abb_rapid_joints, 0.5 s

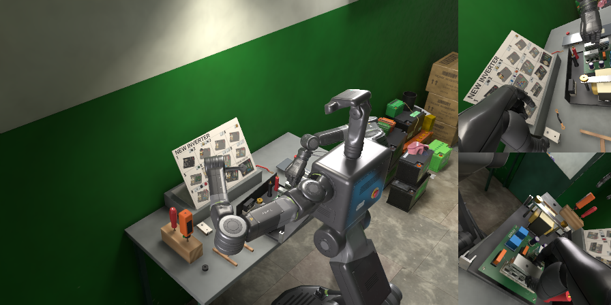R joints 58 56 -78 124 87 -54 -38, 301 -109 86, 5 2 -100, -11 99 1, 6, tips 16 32 123, 15 62 125, 7 45 62, -10 43 56, -22 42 51. L joints 112 85 -101 122 103 -62 -10, 370 299 271, 0 0 -100, -70 71 0, 42, tips 15 -8 124, 14 -85 125, 7 -44 75, -10 -40 66, -21 -39 60. Torso joints 364. Base. Camera -608 1187 1375, 59 -56 -57, -69 -72 -1
T_ROB_R: MoveAbsJ [58.3,56.2,-78.4,123.8,86.8,-54.0,-37.9], vmax, fine, tool0;
T_ROB_R: g_MoveTo 6.1;
T_ROB_R: Set_thumb [16.0,32.5,123.5];
T_ROB_R: Set_index [15.3,62.2,125.4];
T_ROB_R: Set_middle [6.8,44.8,62.4];
T_ROB_R: Set_ring [-9.8,43.0,55.5];
T_ROB_R: Set_little [-21.8,41.7,51.1];
T_ROB_L: MoveAbsJ [112.2,85.0,-101.0,121.7,103.3,-61.6,-9.6], vmax, fine, tool0;
T_ROB_L: g_MoveTo 42.0;
T_ROB_L: Set_thumb [14.7,-7.6,124.2];
T_ROB_L: Set_index [14.4,-85.4,125.5];
T_ROB_L: Set_middle [6.6,-43.7,74.5];
T_ROB_L: Set_ring [-9.7,-40.2,66.1];
T_ROB_L: Set_little [-21.5,-39.3,59.6];
Set_torso [364.3];
Set_base [0.0,0.0,0.0];

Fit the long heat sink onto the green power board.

T_ROB_R: MoveAbsJ [57.6,56.0,-78.9,123.1,86.3,-53.5,-38.5], vmax, fine, tool0;
T_ROB_R: g_MoveTo 0.0;
T_ROB_R: Set_thumb [22.0,73.6,100.4];
T_ROB_R: Set_index [25.4,18.1,98.3];
T_ROB_R: Set_middle [6.8,44.9,62.4];
T_ROB_R: Set_ring [-9.9,42.8,55.5];
T_ROB_R: Set_little [-21.4,41.7,51.2];
T_ROB_L: MoveAbsJ [112.2,84.9,-101.0,121.6,103.3,-61.6,-9.6], vmax, fine, tool0;
T_ROB_L: Set_thumb [14.7,-7.0,124.2];
T_ROB_L: Set_middle [6.6,-43.8,74.6];
T_ROB_L: Set_ring [-9.8,-40.3,66.1];
T_ROB_L: Set_little [-20.9,-38.9,59.1];
Set_base [-0.1,0.2,0.0];
